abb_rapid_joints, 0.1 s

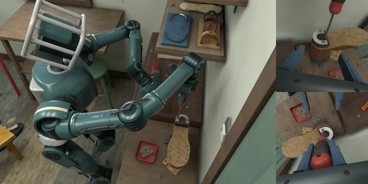R joints 109 8 -89 51 -75 106 -109, 550 -55 374, -6 1 -100, 42 91 -1, 32. L joints 92 35 -93 124 -141 62 72, 481 -3 281, 69 -44 -57, -54 -84 0, 76. Torso joints 390. Base. Camera 367 -731 1186, -1 65 -76, 100 2 0
T_ROB_R: MoveAbsJ [108.6,7.6,-89.0,51.2,-74.6,105.9,-109.0], vmax, fine, tool0;
T_ROB_R: g_MoveTo 32.2;
T_ROB_L: MoveAbsJ [92.2,34.7,-93.3,124.4,-140.7,61.6,71.7], vmax, fine, tool0;
T_ROB_L: g_MoveTo 76.5;
Set_torso [390.3];
Set_base [0.0,0.0,0.0];

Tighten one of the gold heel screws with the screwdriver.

T_ROB_R: MoveAbsJ [108.1,6.8,-87.8,50.6,-76.9,107.5,-137.0], vmax, fine, tool0;
T_ROB_R: g_MoveTo 0.0;
